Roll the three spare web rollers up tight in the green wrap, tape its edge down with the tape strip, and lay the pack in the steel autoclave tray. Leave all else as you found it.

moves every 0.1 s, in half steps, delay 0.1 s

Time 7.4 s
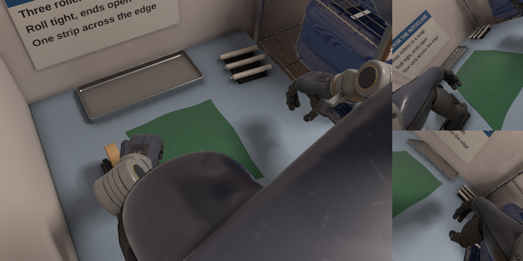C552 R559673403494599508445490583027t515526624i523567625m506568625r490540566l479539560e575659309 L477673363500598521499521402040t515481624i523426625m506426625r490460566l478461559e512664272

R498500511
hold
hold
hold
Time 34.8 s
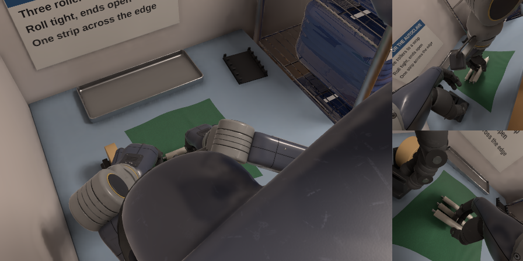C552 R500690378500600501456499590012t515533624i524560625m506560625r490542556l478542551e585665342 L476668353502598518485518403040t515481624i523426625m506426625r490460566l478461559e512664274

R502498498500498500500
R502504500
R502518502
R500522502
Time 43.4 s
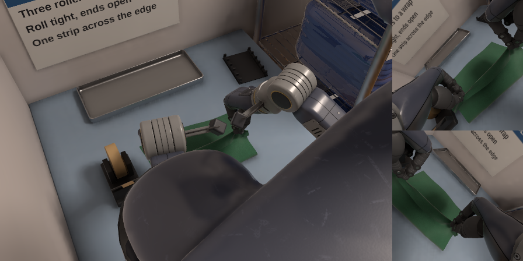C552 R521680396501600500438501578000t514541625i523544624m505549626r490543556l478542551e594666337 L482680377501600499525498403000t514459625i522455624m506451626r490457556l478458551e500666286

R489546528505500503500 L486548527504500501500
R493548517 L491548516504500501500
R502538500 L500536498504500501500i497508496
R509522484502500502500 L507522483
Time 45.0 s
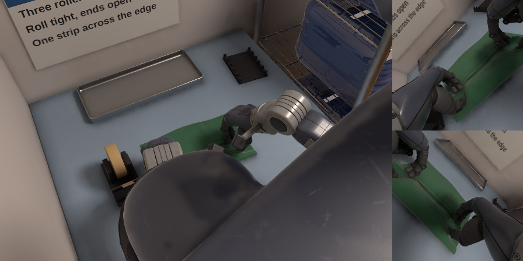C552 R522694395499600502438498578020t515530624i524565625m506564625r490540565l479539559e600666329 L482695375500600502525502403019t515469624i523435624m506436625r490459565l479461559e506666277

R502484500t500502500i500501500 L500484498t500498500i500492501
R504470499t500507499i500499500m500498499r500500499 L498472498t501491498i500500501m500503499r500500499
R504466501t501511497i500498499m500496498r500500497l501500497 L496466499t502483495i499507499m499507497r500500497l501500498
R510468500500502500500t501510497i500496499m500496498r500500498l501500498 L498468498t502479492i499512498m499509496l501500497
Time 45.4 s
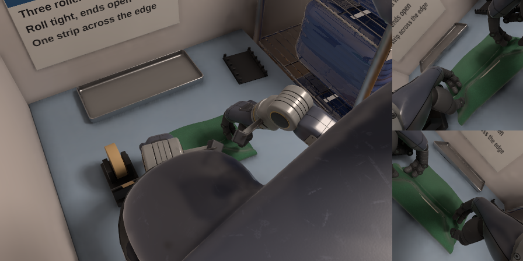C552 R523690395499600502438497578015t515534624i523565625m506562625r490540566l479539559e599666330 L482691375500600502525502403016t515465623i523429625m506438625r490460565l479461559e505666277

R542470499502504502500t500503499i500498500m500499500 L500480498t499508502i501500501m500497501r500500501l500500501
R577474497504506501500t499493502i500502501m500504502r500500501l500500501 L505492495502500502500i501499502
R595476496504508501500t499487503i500504501m500506502r500500502l500500502 L535498480509494503500i501500502
R597476496503508504500m500505501 L569500464515488506500
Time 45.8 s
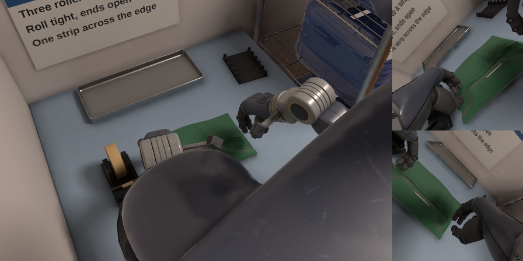C552 R537683395498600505441495581015t515534624i524564625m506563625r490540565l479539558e605665322 L484687374499600504526505404017t515468624i524434626m506437625r490460566l479461560e506665275

R594476494503508504500 L579502454520486509500
R595476496502508502500i500501500 L579502454520486509500
R593476498502508500500 L580502456519486507500e534458411
R585480498504508499500 L580504458519486507500e537454421
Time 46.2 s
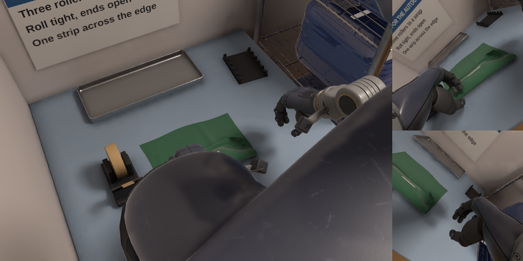C552 R558678395496600507447492584023t515528625i524566625m506566625r490540566l479539559e609661309 L502688364492598518536520409018t515469625i524436626m506437625r490460566l479461560e514658254

R552488497 L578504458519486507500
R518496497 L574502461519488507500
R502498500500500500500 L545500476513494504500
L513500492
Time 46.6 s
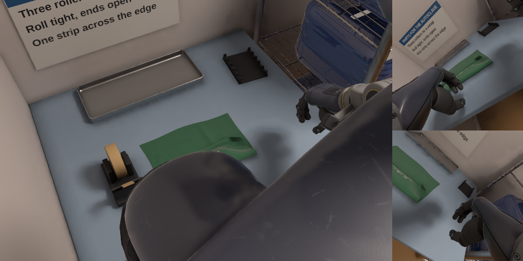C552 R565676395496600508448491585024t515528625i524566625m506566625r490540566l479539559e610659305 L517688357486594530542533415018t515469625i524436626m506437625r490460566l479461560e521649242

L498500500
hold
hold
R500500498
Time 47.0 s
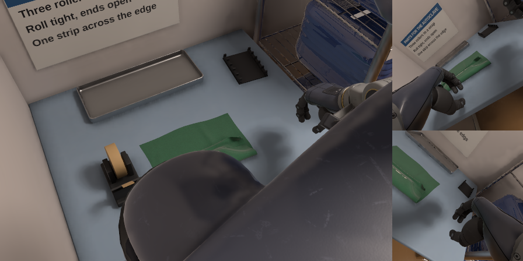C552 R565676395496600508448491585024t515528625i524566625m506566625r490540566l479539559e610659305 L517688358486594530542533415018t515469625i524436626m506437625r490460566l479461560e520649242

hold
L497500496
hold
hold
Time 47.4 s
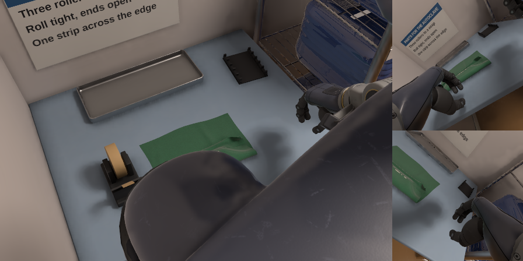C552 R565676395496600508448491585024t515528625i524566625m506566625r490540566l479539559e610659305 L517688357485594530542533415018t515469625i524436626m506437625r490460566l479461560e520649242

L500498500
hold
Lt505499500i500496501m500499501
Lt528486497i502474501m500487504r500501507l500500501
Lt546468484i503445491m500454503r499493532l500500514
Lt545452468i502438480m499427488r494453553l492478540
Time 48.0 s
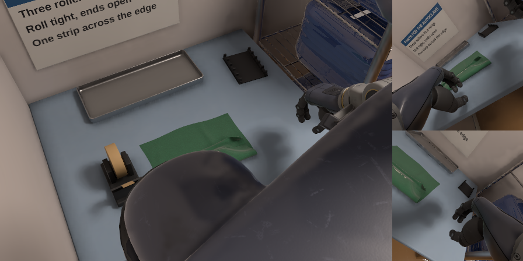C552 R565676395496600508448491585024t515528625i524566625m506566625r490540566l479539559e610659305 L517688357485594530542533415024t532463624i525420627m506429628r490461570l478461561e520649242

Lt520445457i501449472m498434479r493408533l482435536
Lt495455463r494409501l481423513
Lt488475480l488440486
Lt491490492i500496495m500491491r500483488l497474484
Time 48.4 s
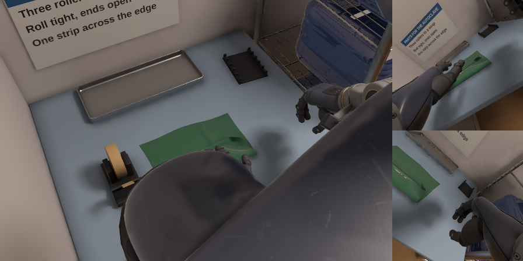C552 R565676395496600508448491585024t515528625i524566625m506566625r490540566l479539559e610659305 L517688357485594530542533415030t563402578i527359600m505355610r483369610l461393598e520649242

Lt495497499m500493492r500492492l500491492
L500518502504500501500r500494494l500497496
L499550508509500505500
L500572510513500506500
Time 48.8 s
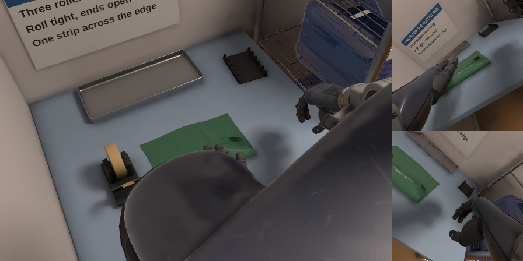C552 R565676395496600508448491585024t515528625i524566625m506566625r490540566l479539559e610659305 L516693358484593533541537416029t556396575i527357597m505347602r483356598l460378586e520649242

L500576512513500506500
L500566510511500504500
L499550506
L494530511
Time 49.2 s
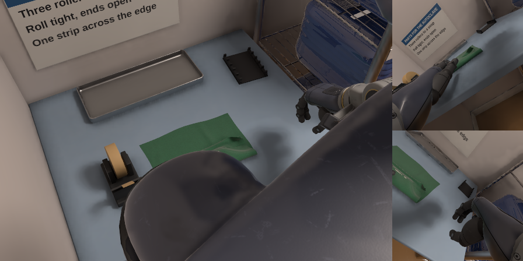C552 R565676395496600508448491585024t515528625i524566625m506566625r490540566l479539559e610659305 L516706361481590540540544419029t556396575i527357597m505347602r483355597l460377585e517652245

L484512527
L480502538
L481500542
L479500542498500500500
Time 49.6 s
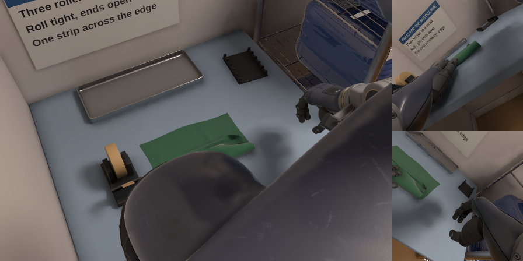C552 R565676395496600508448491585024t515528625i524566625m506566625r490540566l479539559e610659305 L512709369481590540540544420030t556396575i527356596m505346601r483355597l460377585e516657252

L479500542
L481500542m500501502
L480500540
L486490527
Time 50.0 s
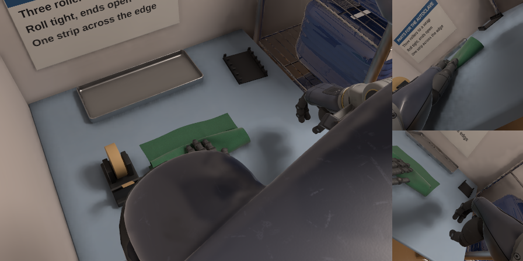C552 R565676395496600508448491585024t515528625i524566625m506566625r490540566l479539559e610659305 L508709378480590539540544419030t556396575i527356596m505347602r483355597l460377585e513661260

L500474500
L515472469e521484466
L526486441
L525506445
